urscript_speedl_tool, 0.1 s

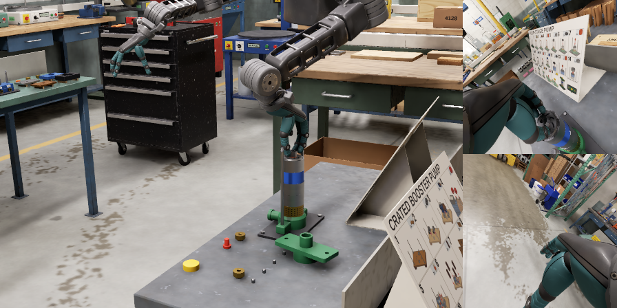R -360 372 2182, 0 100 0, -97 0 -23, 96, tips 15 -12 123, 21 106 124, 4 106 125, -13 107 122. L 141 454 1477, 0 100 1, -67 0 -74, 25, tips 15 -27 124, 23 -67 126, 6 -68 126, -10 -40 66. Base. Camera 663, -1 30 95, 100 2 0

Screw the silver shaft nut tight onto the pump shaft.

speedl(in_tool([0.000, 0.000, 0.000, 0.00, 0.00, 0.00]), a=5) # right
rq_move(0) # right
set_thumb([0.000, 0.000, 0.000]) # right
set_index([0.000, 0.000, 0.000]) # right
set_middle([0.000, 0.000, 0.000]) # right
set_ring([0.000, 0.000, 0.000]) # right
speedl(in_tool([-0.008, -0.002, -0.003, -0.01, 0.01, -1.91]), a=5) # left
rq_move(188) # left
set_thumb([0.000, 0.000, 0.000]) # left
set_index([0.000, 0.000, 0.000]) # left
set_middle([0.000, 0.000, 0.000]) # left
set_ring([0.000, 0.000, 0.000]) # left
set_base([0.000, 0.000, 0.00])
